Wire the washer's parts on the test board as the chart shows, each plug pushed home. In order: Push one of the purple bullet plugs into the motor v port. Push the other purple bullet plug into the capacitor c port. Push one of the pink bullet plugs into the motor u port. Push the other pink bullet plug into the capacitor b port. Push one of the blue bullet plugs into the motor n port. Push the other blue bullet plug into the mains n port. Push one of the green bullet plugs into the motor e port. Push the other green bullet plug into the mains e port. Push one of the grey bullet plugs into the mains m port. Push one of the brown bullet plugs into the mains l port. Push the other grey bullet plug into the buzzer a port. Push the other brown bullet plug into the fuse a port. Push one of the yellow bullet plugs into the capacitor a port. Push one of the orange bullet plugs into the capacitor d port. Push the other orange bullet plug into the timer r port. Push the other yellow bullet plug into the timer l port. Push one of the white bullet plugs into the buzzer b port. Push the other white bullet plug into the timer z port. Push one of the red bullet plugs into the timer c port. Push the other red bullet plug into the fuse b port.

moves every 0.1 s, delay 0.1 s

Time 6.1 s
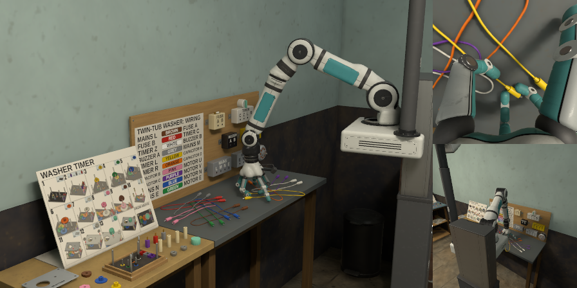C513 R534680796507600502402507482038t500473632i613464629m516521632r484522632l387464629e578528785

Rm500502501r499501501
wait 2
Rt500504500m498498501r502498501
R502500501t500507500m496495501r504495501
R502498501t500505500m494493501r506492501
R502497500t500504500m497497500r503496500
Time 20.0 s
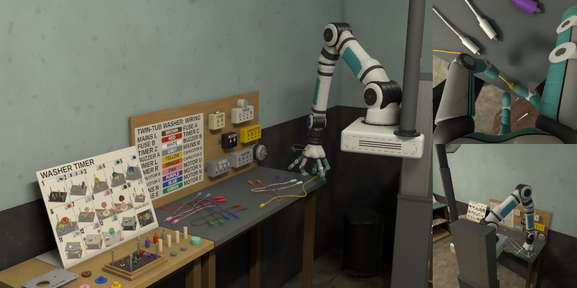C513 R604671850494600497583507555043t500471632i611464630m516524631r483525631l388464630e622511826

R501481499t500501500i502499499m502500501r498500501l499499499
R501492500t500500501m500499501r500499501
Rr499500502
Rm500500501l499500499
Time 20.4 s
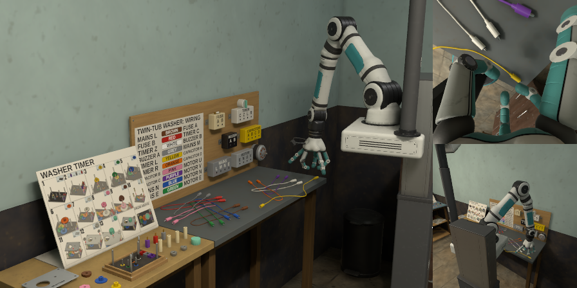C513 R604666850494600497583507555040t500472632i612463630m516522632r483523632l388463629e624508822

hold
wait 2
R500500498
hold
hold
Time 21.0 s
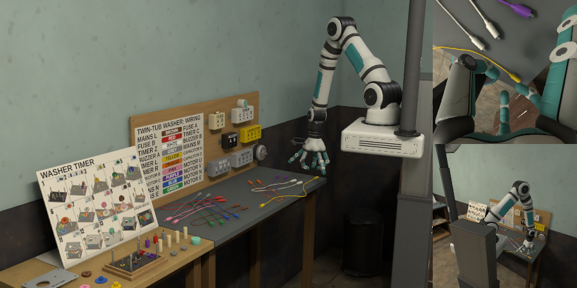C513 R604667850494600497583507555040t500472632i613463629m517523633r483522633l387463629e624508823

R501499500
hold
R497497498500499500500
R487493494500496500500
R476491490500492500500
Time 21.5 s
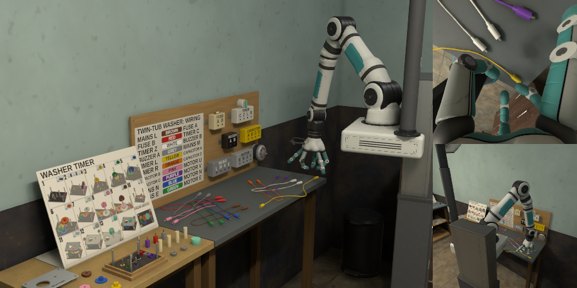C513 R602666849494600496582507556040t500472632i613463629m517523633r483522633l387463629e623507822

R466493486500488500500
R462497484500486500500
R463501484499486500500
R467505486499489500500
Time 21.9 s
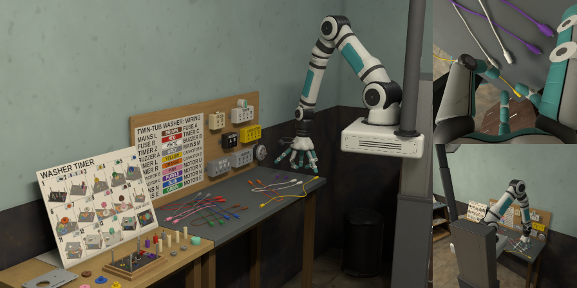C513 R586664842496600495569506572040t500472632i613463629m517523633r483522633l387463629e614507815

R476510489500492501500
R485510493500494501500
R494506497
hold
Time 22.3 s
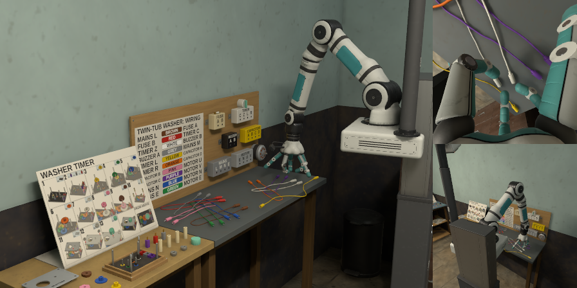C513 R578668839496600495562507578040t500472632i613463629m517523633r483522633l387463629e608511815

hold
hold
R501508500
R501517501
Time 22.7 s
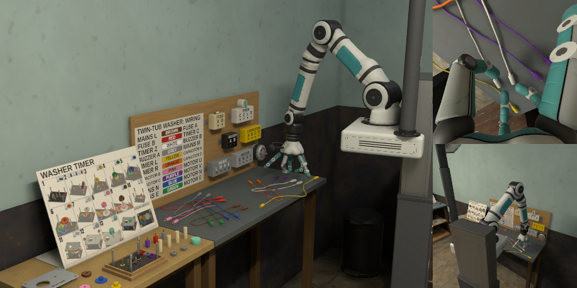C513 R578669839496600494562507578040t500472632i613463629m517523633r483522633l387463629e607512815

R501521501
R501520501
R502516500
R501511500
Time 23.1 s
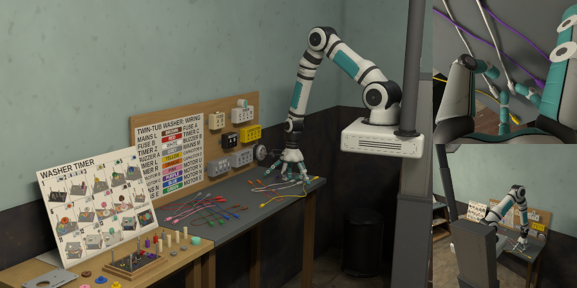C513 R578677839496600494562507578040t500472632i613463629m517523633r483522633l387463629e604518819

R501507500
R501504499
hold
hold
Rm499500500r501501500
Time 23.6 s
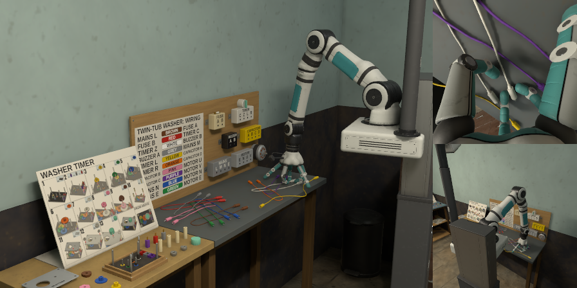C513 R578680839496600495562507578039t500472632i613463629m517522632r483522633l387463629e603521820

R501500500500500501500t500503500m498497500r503498500
Rt500507500m496495500r504495500
Rt500510500m494492500r506492500
R500500499t500504500m497496500r503496500
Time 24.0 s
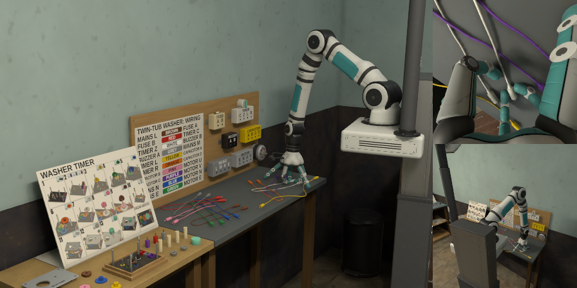C513 R578680840495600495562507578030t500477632i613463629m514519632r486519632l387463629e603521820

Rt500504500m501501500r503496500
Rt500500499i499500500m499500499r501500499
Rt500502498i496501503m497498498r502498498l504501504
R501500500t500503497i494502505m495496497r503497497l506502505
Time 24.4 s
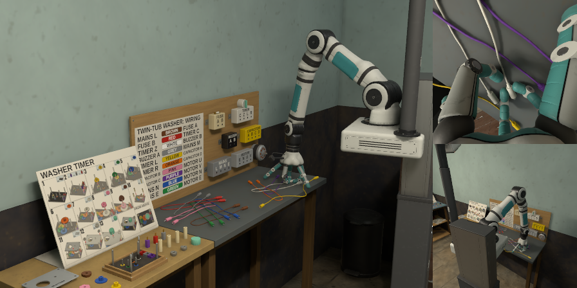C513 R578680839495600495562507578024t500482632i611464630m514517632r488515632l388463629e603521820

Ri494502505l506502505
Rt500502499i494502505m496497498l506502505
Rt500502500i494502505l506502505
Ri494502504r504498499l506502505
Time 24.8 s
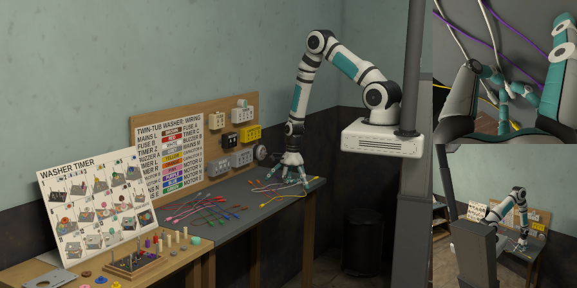C513 R578681839495600495562507578019t500485630i605466636m512513631r488513631l394466635e603521820

Ri494502504l506502504
Rt500502499i494502504m496498498r504498498l506502504
R501499500i494502504r504498498
R501498500i494502504m495498498r504498498l506502504
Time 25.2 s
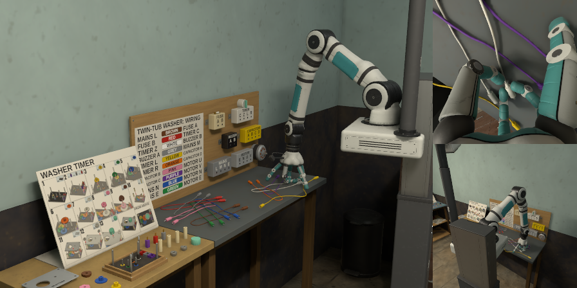C513 R578680839495600494562508578016t500486630i600467639m512513631r488512631l398467638e603520820

R501494499i494502504l506502504
R501488499i493502504l507502504
R501483500t500496503i516495488m498501501r502502501l486496489
R501479500t500495504i515496490m497502502r503502502
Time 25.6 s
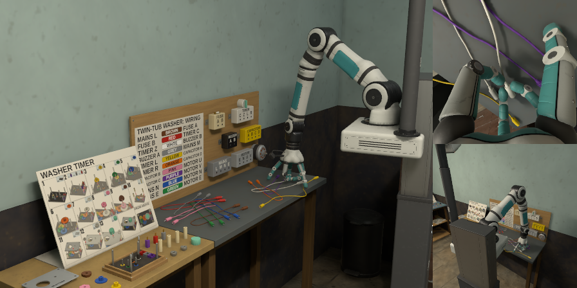C513 R578675839495600495562507578017t500486630i598468640m512513632r488512632l401468640e605517818

R501479499t500495504i512496491r503502502l488496491
R501482500t500499501i506498495m496501500r504502500l495498495
R501488500
Rm495500498r505500498
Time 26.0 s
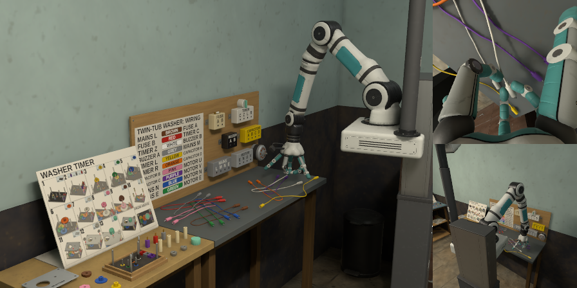C513 R578669839495600495562507578022t500482633i612464630m512515634r488515634l389464631e608512816

Rl498499498
Rm494500498r505499498
Rm494499498
Rr506498497l497499497
